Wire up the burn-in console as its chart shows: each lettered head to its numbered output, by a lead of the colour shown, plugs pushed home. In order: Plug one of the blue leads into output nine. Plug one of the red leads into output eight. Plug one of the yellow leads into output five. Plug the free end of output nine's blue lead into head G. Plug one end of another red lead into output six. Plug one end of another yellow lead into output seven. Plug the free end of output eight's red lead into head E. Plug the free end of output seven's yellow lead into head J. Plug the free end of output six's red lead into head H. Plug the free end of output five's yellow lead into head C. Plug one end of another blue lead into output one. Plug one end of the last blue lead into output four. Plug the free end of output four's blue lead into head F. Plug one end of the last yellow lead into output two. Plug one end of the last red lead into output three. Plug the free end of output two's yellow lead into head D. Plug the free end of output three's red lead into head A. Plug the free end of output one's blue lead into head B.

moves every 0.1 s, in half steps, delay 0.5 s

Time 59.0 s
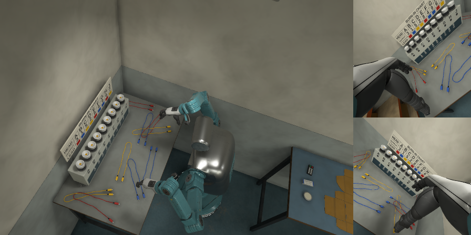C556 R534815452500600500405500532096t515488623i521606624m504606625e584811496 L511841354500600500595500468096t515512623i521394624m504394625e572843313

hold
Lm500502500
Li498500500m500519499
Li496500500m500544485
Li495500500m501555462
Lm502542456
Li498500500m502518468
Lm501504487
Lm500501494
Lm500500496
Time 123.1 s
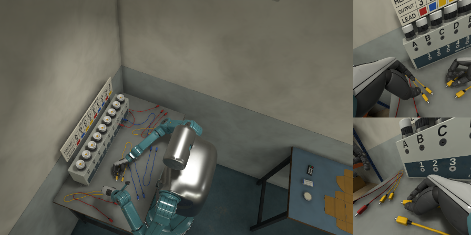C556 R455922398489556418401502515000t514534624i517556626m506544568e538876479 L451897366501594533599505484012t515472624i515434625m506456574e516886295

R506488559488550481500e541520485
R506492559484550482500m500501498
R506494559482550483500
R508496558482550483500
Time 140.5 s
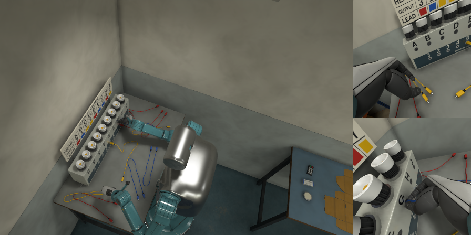C556 R449894492415552504530542586000t515536623i516558625m507545563e548889463 L451897366500594533599505484012t515472624i515434625m506456574e516886295

R503504497t501504500i501495499m500499511
R507504496t502516495i503483494m500499508
R511504494t502519494i503481493m500500503
Rt501520493i503480492m500500497
R508502498t502522491i504478490
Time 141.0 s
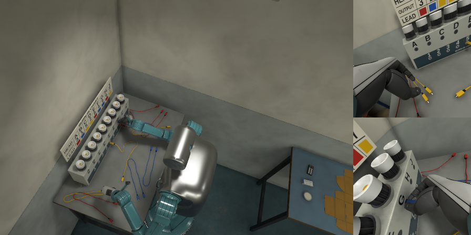C556 R449894492415552504530542586004t515534624i516560625m507545563e549889463 L451897366501594533599505484012t515472624i515434625m506456574e516886295

Rt502525489i505475488m500500497
Rt502528487i506472486m500500497
Rt502531485i506470484m500500497
Rm500500497
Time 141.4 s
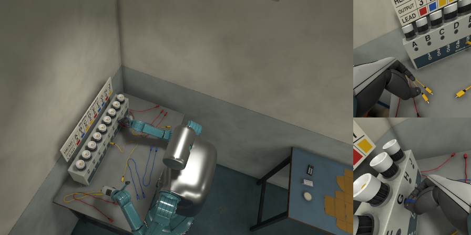C556 R450895491414551504529542586000t516536624i516558625m507544570e550889462 L451897366501595533599505484012t515472624i515434625m506456574e516886295

Rm500501498
hold
R505498496
R501496496
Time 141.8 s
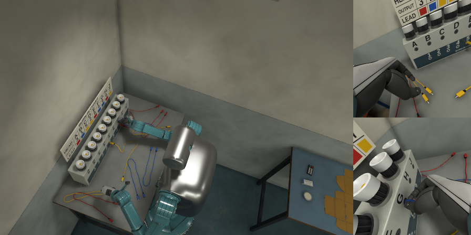C556 R450895491414551504529542586000t516536624i516558625m507544565e550889462 L451897366501595533599505484012t515472624i515434625m506456574e516886295

R494494495
R491494497
R486496496
R484498497
R484500497
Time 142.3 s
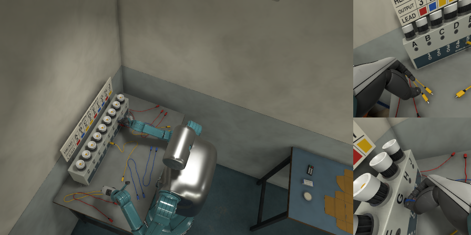C556 R450895491415552504530542586000t516537624i516558625m507545564e550889462 L451897366501595533599505484012t515472624i515434625m506456574e516886295

R486502496
hold
hold
hold
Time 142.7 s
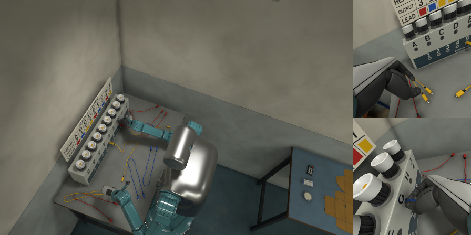C556 R449895491415552505531542585000t515538623i516559625m507545564e548889462 L451897366500595533599505484012t515472624i515434625m506456574e516886295

R489502499500500500500t502515494i503483493
R492502502t500499500i500499500
Ri500501500
Rt500499500i500502500
Rt500499500i500502500
Rt500498500i500503500
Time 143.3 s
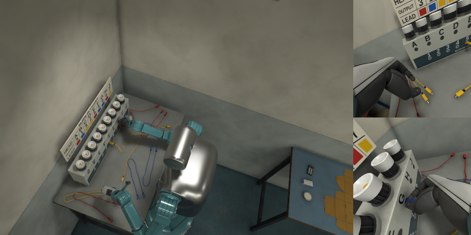C556 R449895491415552505531542585000t515537623i516559625m507545564e548889462 L451897366500595533599505484012t515472624i515434625m506456574e516886295

Rt501492500i500507500m500500502
R496498501t501490501i499509501m500497504
R513484500t502490501i499509501m499499507e509500510
R532470502501498497500t502492502i499507501m499500504e520500517
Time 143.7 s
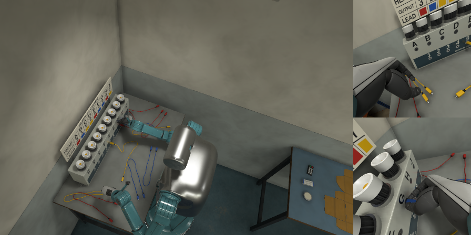C556 R449895491415552505531542585003t514535623i516560625m507545564e548889462 L451897366501594533599505484012t515472624i515434625m506456574e516886295

R554458504499488490500t501498501i500499500m500500503e527496531
R566452509498476482500t500502500m500500502
R562464518499464471500i500496500m500500502
R555480527502458466500i500498500m500500502
R548494533503456463500m500500502
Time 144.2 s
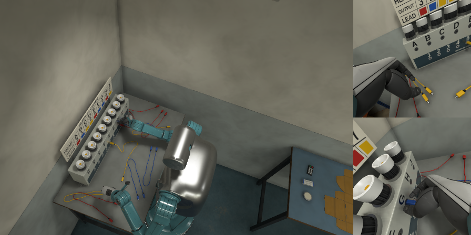C556 R453891491416554504530541586018t515524625i515570626m506543570e549889463 L451897366501594533599505484012t515472624i515434625m506456574e516886295

R546504534503456463500t500501500m500500502
R545510536505458463500
R543512537508458464500m500501502
R541514537509458463500
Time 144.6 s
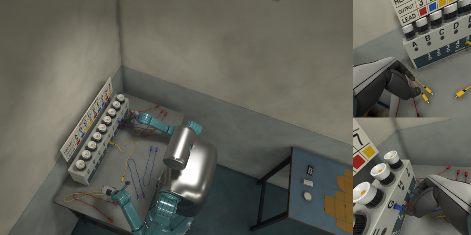C556 R465885494427567487518537591014t515526624i515567626m506543571e555885475 L451897366501594533599505484012t515472624i515434625m506456574e516886295

R541518535511458463500
R541520535516460464500e521458548
R539520536516460465500
R539520536519460467500
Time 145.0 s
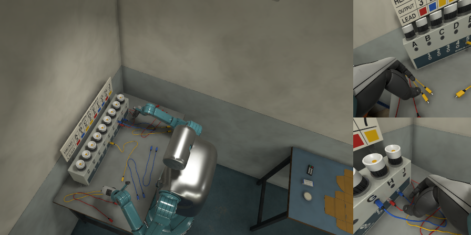C556 R476888502458586470495530595013t515527624i515567626m507543574e560878487 L451897366501594533599505484012t515472624i515434625m506456574e516886295

R540520534521460466500
R541522531523462466500
R541522531523462468500
R541524531526462471500
